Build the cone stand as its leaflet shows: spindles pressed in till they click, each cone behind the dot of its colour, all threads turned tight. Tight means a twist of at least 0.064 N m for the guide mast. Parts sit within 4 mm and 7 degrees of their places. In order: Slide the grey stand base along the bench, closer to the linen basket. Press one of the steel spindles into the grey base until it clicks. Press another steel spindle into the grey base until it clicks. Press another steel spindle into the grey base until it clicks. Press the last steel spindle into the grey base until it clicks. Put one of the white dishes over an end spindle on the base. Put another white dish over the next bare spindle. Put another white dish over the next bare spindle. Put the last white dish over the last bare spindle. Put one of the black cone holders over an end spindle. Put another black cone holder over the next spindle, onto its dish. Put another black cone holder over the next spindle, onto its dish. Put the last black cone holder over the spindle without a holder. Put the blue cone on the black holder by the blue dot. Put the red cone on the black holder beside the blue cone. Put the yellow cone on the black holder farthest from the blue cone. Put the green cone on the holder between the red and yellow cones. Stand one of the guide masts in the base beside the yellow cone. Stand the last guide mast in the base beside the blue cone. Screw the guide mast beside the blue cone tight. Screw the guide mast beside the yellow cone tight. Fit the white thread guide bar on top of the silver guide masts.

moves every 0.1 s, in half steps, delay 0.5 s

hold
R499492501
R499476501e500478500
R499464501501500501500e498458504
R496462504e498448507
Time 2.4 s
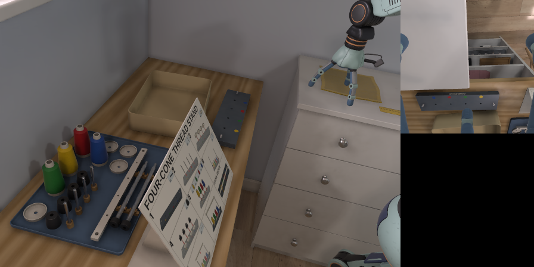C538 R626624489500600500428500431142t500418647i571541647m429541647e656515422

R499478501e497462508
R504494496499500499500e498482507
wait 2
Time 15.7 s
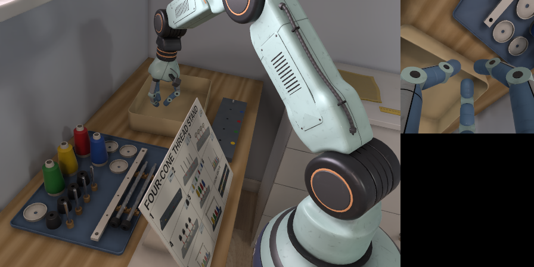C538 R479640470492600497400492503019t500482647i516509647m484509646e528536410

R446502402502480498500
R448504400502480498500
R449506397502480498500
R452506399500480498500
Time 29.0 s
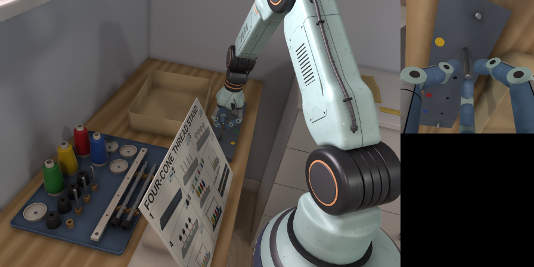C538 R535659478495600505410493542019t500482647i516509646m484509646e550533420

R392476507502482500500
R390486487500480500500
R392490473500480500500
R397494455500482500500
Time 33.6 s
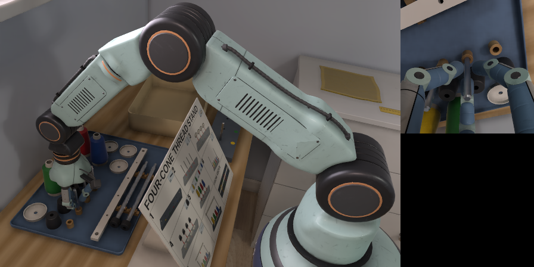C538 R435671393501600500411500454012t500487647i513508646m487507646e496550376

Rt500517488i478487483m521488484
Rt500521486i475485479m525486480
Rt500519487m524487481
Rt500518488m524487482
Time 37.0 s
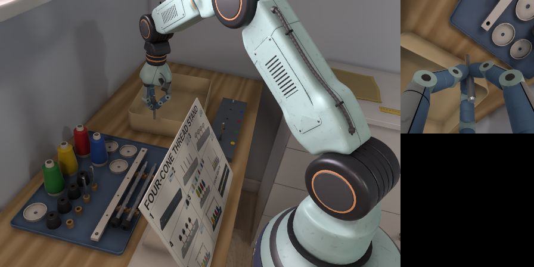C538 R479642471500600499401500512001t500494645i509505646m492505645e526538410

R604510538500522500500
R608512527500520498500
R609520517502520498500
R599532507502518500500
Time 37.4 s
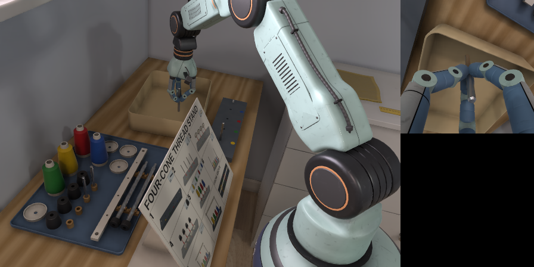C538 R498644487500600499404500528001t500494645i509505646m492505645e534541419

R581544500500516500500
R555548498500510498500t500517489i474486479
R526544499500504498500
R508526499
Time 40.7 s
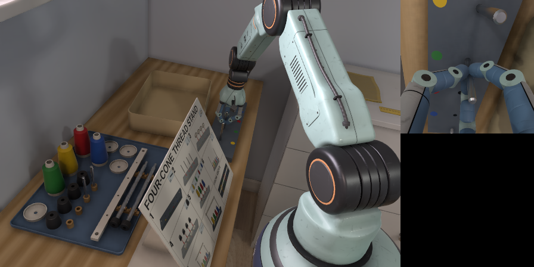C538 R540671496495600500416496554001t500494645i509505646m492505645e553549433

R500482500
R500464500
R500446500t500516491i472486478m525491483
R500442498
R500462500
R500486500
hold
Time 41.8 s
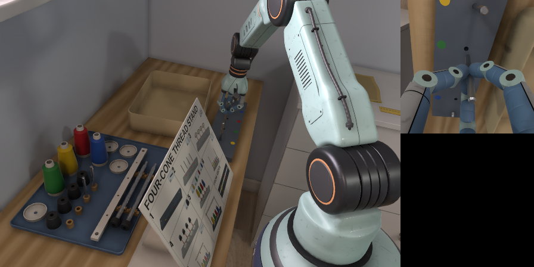C538 R540659496495600500416496554001t500494646i509506646m492505645e554542429

R500530500
R500524500
R500518500
R500510500
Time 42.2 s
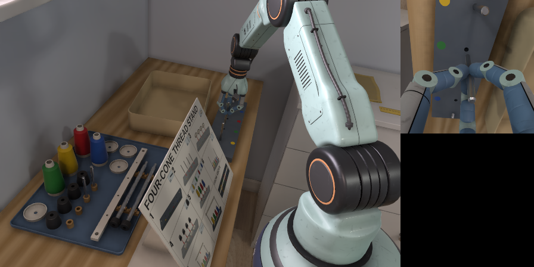C538 R540661496495600500416496554001t500494646i509506646m492505645e554543429

hold
hold
R500512500
R500522500
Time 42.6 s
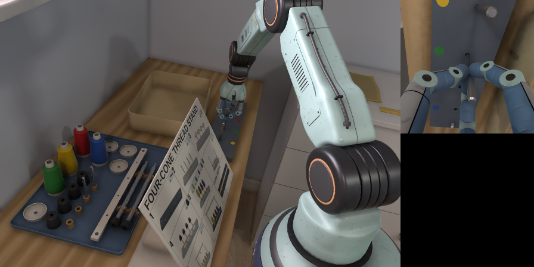C538 R540667496496600499416497554001t500494646i509506646m492505645e553547432

R500526500
R500522500
R502520498
hold
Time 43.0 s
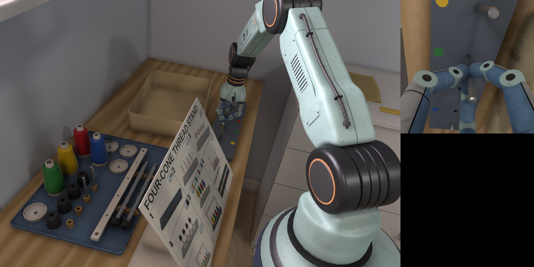C538 R540668496496600499416497554001t500494646i509506646m492505645e553548432

hold
hold
R500504500
R500498500t501514491i472487478
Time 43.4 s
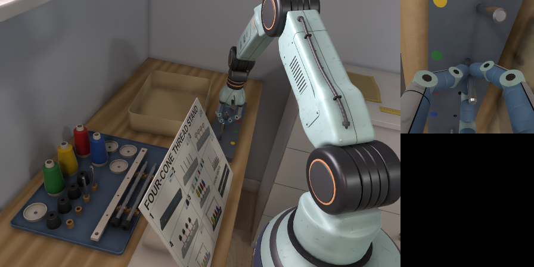C538 R540671496496600500416497554001t500494645i509506646m492505645e553550433

R500498500
hold
R500498500
hold
hold
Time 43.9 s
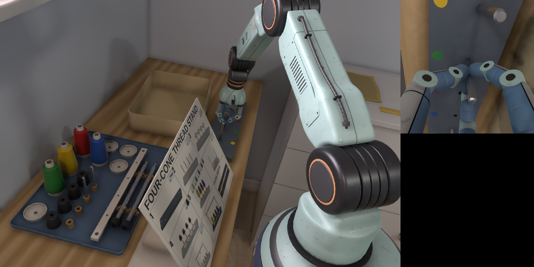C538 R540671496496600499416497554001t500494646i509506646m492505645e553550433

R500496500
hold
R500496500
hold
hold
R500500500
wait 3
Rt501509495i481492488m516494491
Rt500502499i496498498m503499498
Rt500498500i501501500m499501500
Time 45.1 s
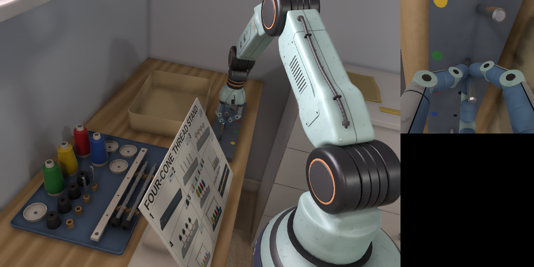C538 R540671496496600499416497554001t500494645i509506646m492505645e553550433

Rt500496500i503502500m497502500
Rt500491500i506503500m494503500
Rt500490500i507503500m493504500
Ri504502501m495502501
Rt500497501m498501501
R500492500t500499501
R500470500i499499500
R498446500
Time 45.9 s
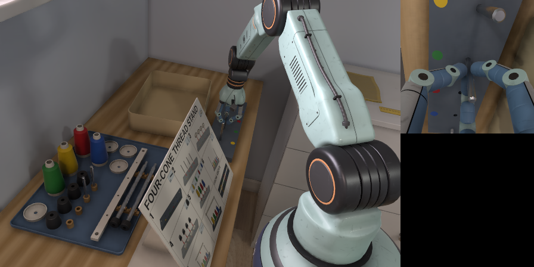C538 R540670496496600499416497554009t500490646i512508646m489507646e553549433

R494426499500498500500
R476422500500496500500
R444434504500490500500
R415450503500484498500
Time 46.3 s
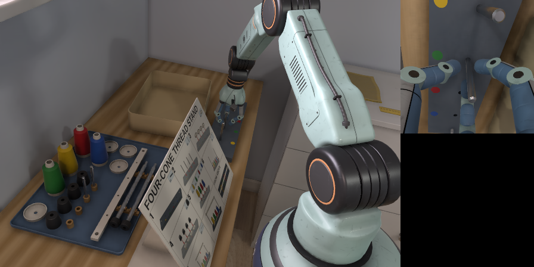C538 R540670496496600499416497554021t500482647i516510647m484510647e553549433

R396468496500482498500
R388482487500480500500
R386490476502478500500
R390494465502480500500
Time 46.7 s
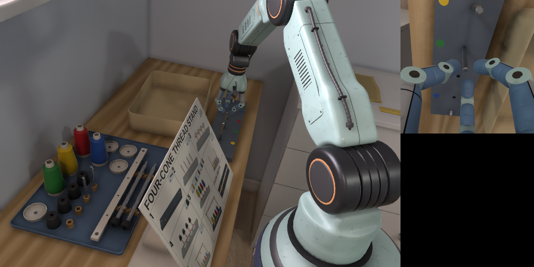C538 R538655496496600500415496553020t500482647i515509647m484509647e553541428

R395496456500480500500
R399496447500480500500
R404496438500480500500
R406496429500480500500
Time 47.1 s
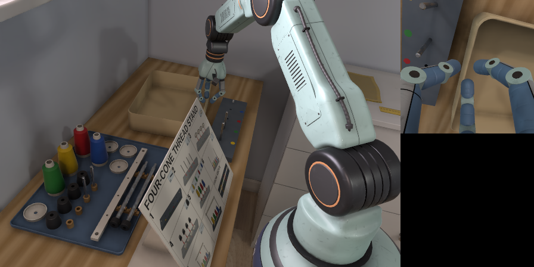C538 R517648495497600499409498541020t500482647i515509647m484509647e543542425

R413496424500482500500
R419496419500482500500
R424496414500480500500
R427496409500480500500
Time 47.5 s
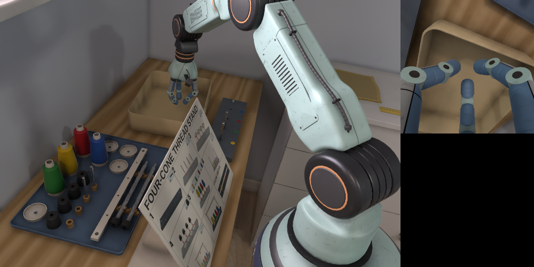C538 R494646486498600500404498526020t500482647i515509647m484509647e532543419

R430496405500480500500
R434496404500480500500
R438496403498480500500
R444498400498480498500
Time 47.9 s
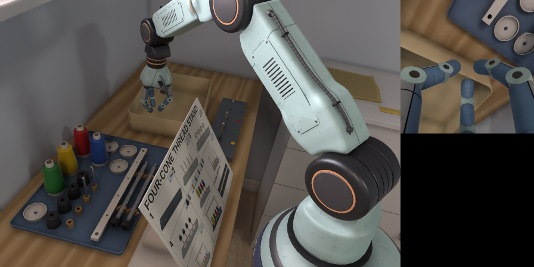C538 R474646469499600500401499512020t500482647i515509647m484509647e523541410

R445502398500480498500
R447504398500480500500
R451508395498478500500
R456516398498480500500
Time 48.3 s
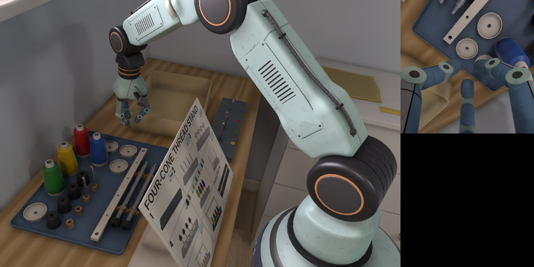C538 R459645449499600501400499497020t500482647i515509647m484509647e516538400

R460528410500482500500
R469536428500486500500
R482538454498490500500
R492532479
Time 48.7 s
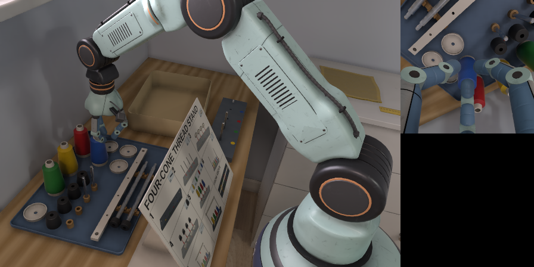C538 R447645426500600501402500481020t500482647i515509647m484509647e510536389

R497518492
R500506498500500500500
hold
hold
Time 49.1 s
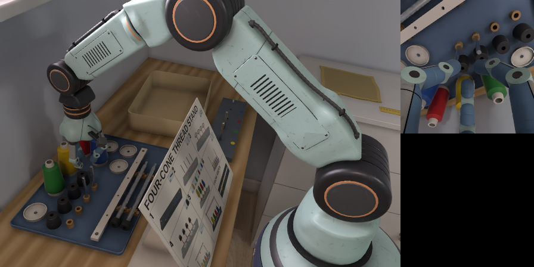C538 R438650407501600501405501468020t500482647i515509647m484509647e505538380

R500522500
R500546500
R498560500
R498560500
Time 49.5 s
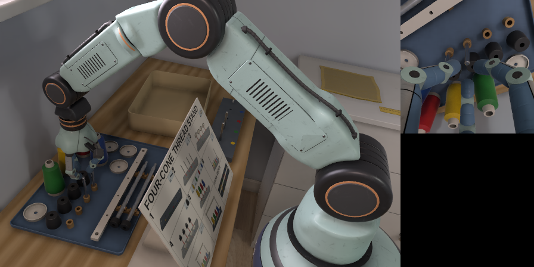C538 R437655404500600500406500466020t500482647i515509647m484509647e503541380

R500550500
R500534500
R502518500
hold
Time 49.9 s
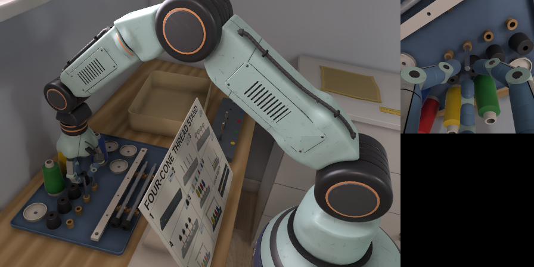C538 R437660404501600500406501466020t500482647i515509647m484509647e501543380

hold
Rt500505500i495497500m504497500
hold
Rt500506500i495497500m504497500
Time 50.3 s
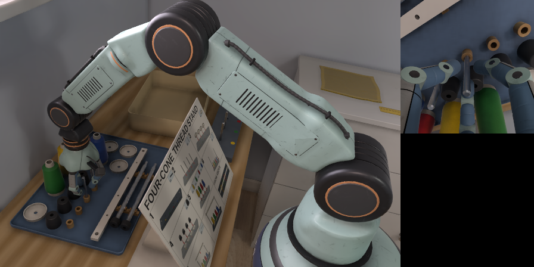C538 R437670404501600500406501466020t500482647i515509647m484509647e498550381

Rt500506500i495497500m505497500
Rt500505500i495497500m505497500
Rt500506500i495497500m505497500
Rt500504498i494497497m505497497
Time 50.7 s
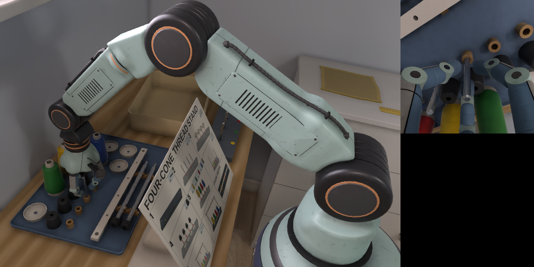C538 R437671404500600500406500466016t500484647i514508647m486508647e497550382

Rt500512493i485491489m515492490
Rt500519487i476486480m524486481
Rt500521486i474485478m526485479
Ri475486480
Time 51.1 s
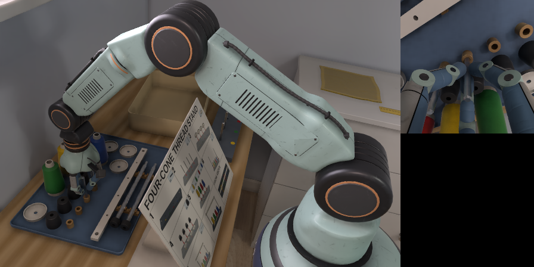C538 R437671404500600500406500466005t500490647i509505648m490506647e497550382

Rt500519488
hold
hold
R500480500
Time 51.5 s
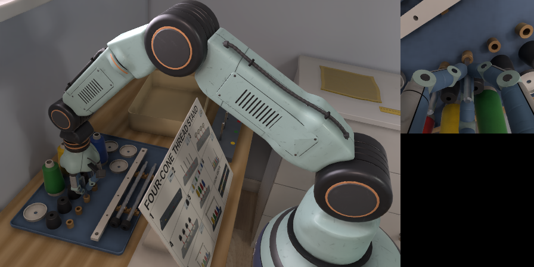C538 R437671404500600500406500466001t500492646i507504646m491505646e497550382

R500456500
R500426500
R500408502
R503406508500502500500
R509416519500504500500
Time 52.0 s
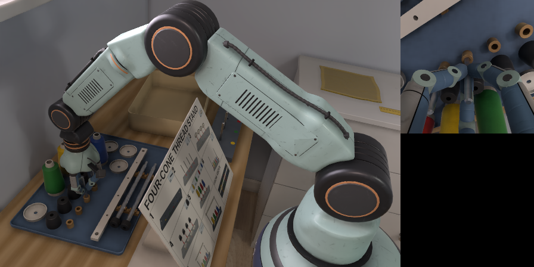C538 R437671404500600500406500466001t500493646i507503646m491505646e497550382

R521434549500510498500t500518488i475488480m526486479
R532454578500516498500
R541472594500520500500
R546484599500522500500
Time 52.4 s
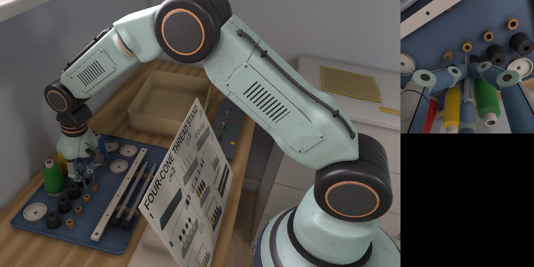C538 R437656404500600500406500466001t500493646i507503646m491505646e502542380

R550494599500522500500
R554500600500522500500
R556504598500522498500
R558506597502522498500
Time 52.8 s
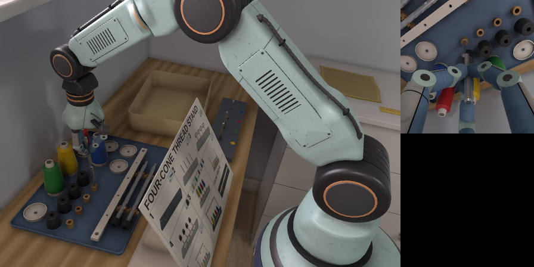C538 R441642414500600500404500473001t500493646i507504646m491505646e509534383

R562508595502522500500
R563506592500522500500
R567506592500522500500
R571508589502522500500
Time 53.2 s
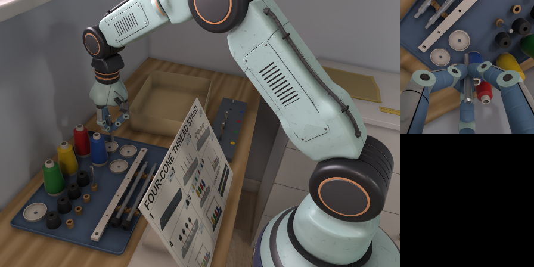C538 R452640436500600500401500490001t500493645i507504646m491505646e514534393

R572506587502522500500i474489481
R576506582502522500500
R579508581502522500500
R583506577500520500500
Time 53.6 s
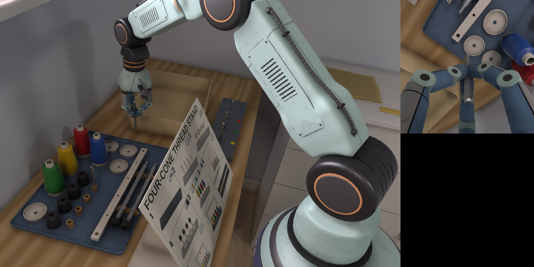C538 R465641457500600499400500507001t500493645i507504646m491505646e520537403

R586508574500520500500
R590508571502522500500
R591508565502522498500
R592506561502520500500
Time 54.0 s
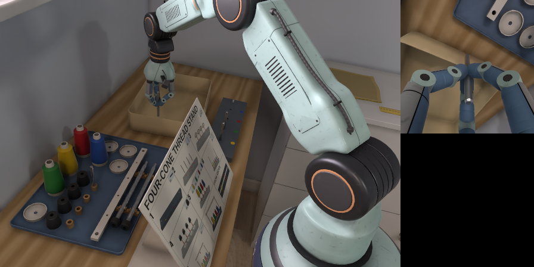C538 R481642476500600499403500523001t500493645i507504646m491505646e527541413

R597508556500520500500
R603508553500520500500
R602514547502520500500t499517489m527487479
R601522541502520498500
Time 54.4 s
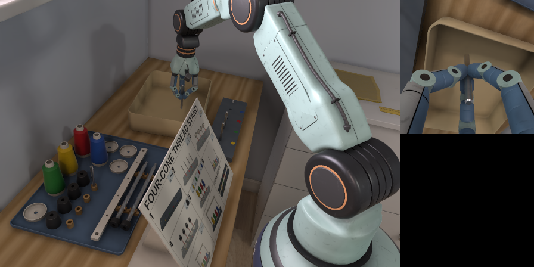C538 R500644492500600499408500539001t500493645i507504646m491505646e535544422

R589534533500518498500
R574546526500514500500
R549548516
R521538506502504500500
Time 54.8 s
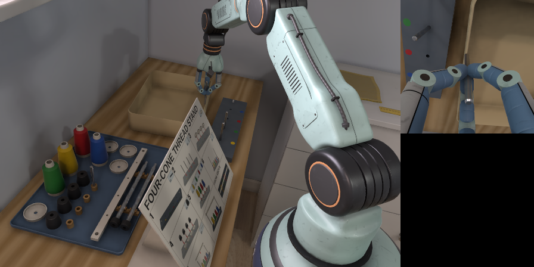C538 R521646505500600499415500552001t500493645i507504646m491505646e545548430

R506522501
hold
hold
hold
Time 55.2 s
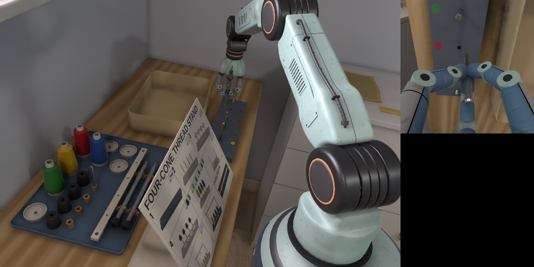C538 R541653513500600499423500563001t500493645i507504646m491505646e555554436

R500514498504500501500
R500526498507500503500
R500530498506500501500
R500530500504500501500
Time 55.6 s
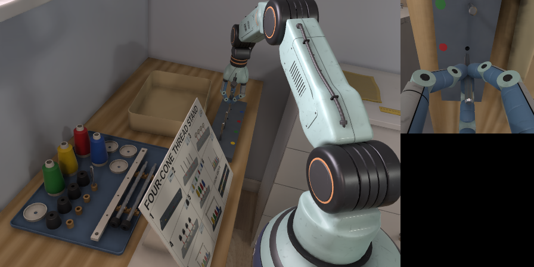C538 R544659513500600500424500565001t500493645i507504646m491505646e556556437

R500526500
R500520500t499517490i474490481m527485479
R500510500
hold
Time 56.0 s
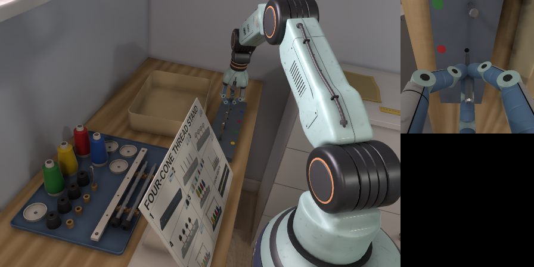C538 R544662513499600503424497565001t500493645i507504646m491506646e556556437

hold
R500512500
R500522500
R500524500
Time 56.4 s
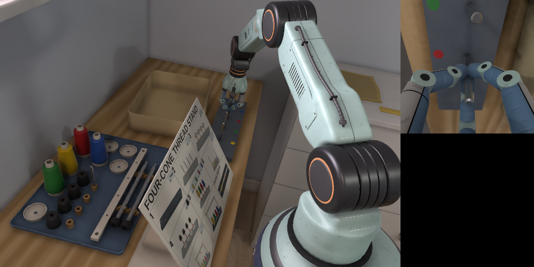C538 R544667513498600504424496565001t500493645i507504646m491505646e556558438

R500522500
R500520498
hold
hold
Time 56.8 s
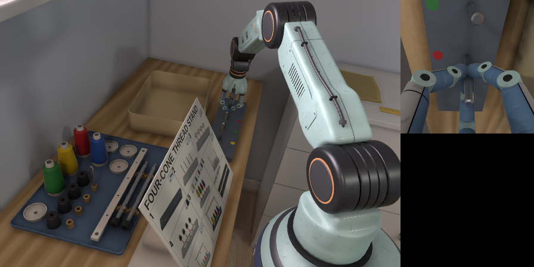C538 R544669513498600504424496565001t500493646i507504646m491505646e556559438

R500504500t499517490m528486478
R500496500
hold
hold
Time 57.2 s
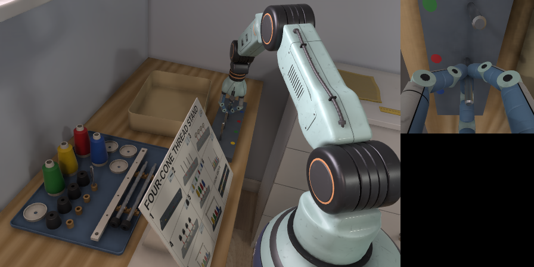C538 R544671513498600505424496565001t500493645i507504646m491505646e556560439

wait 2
R500496500
hold
R500496500
hold
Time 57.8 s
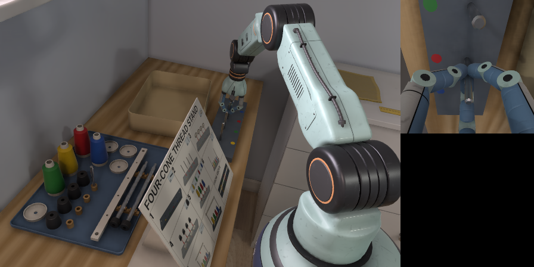C538 R544670513498600504424496565001t500493646i507504646m491505646e556560439

hold
R500500500
hold
Rt499517490
hold
Rt499510494i483494490m518491488
Rt500502499i497499498m503498498
Rt500498500i501501500m499501500
Rt500496500i503502500m497502500
Rt500492500i507504500m494503500
Rt500491500i508504500m493504500
Rt500494500i506503500m496502500
Rm499501500
R500492500
R500470500
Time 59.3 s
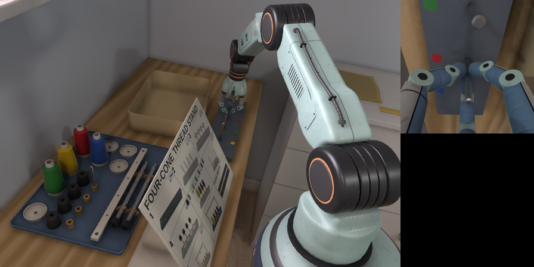C538 R544670513498600504424496565007t500489646i509506646m488507647e556560439

R498448498
R493430497500498500500
R479424494500496500500
R447436487500492498500
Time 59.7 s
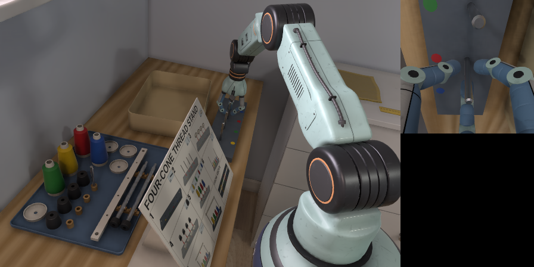C538 R544670513498600504424496565020t500482646i516509646m483509647e556560439

R419454478500486498500
R403472468500482498500
R398486461498482498500t500500501
R395494456498480500500
